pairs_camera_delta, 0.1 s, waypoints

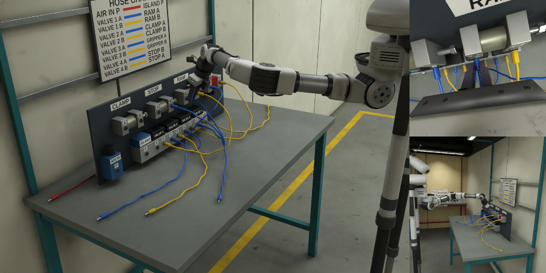R -56 -161 1755, -35 71 61, 57 -36 74, 12. Base. Camera 769, -4 -91 -41

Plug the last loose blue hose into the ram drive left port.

position x=-7 y=-1 z=+5 rotation rx=+0.7 ry=-0.4 rz=+1.0 grip=-12 | base forward=+0 left=+0 turn_left=+0.0
